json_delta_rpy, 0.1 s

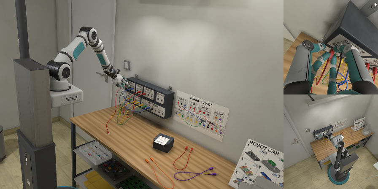R 772 213 1036, 70 -5 -71, -29 -93 -22, 51, tips 0 -37 146, 25 -8 147, 31 43 146, 2 11 146, -4 -10 143. Base. Camera -532 -1284 1688, 68 65 -34, 72 -69 9

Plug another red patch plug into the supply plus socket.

{"arm": {"position": {"x": 1.3, "y": -0.1, "z": -0.8}, "grip": 0.23}}
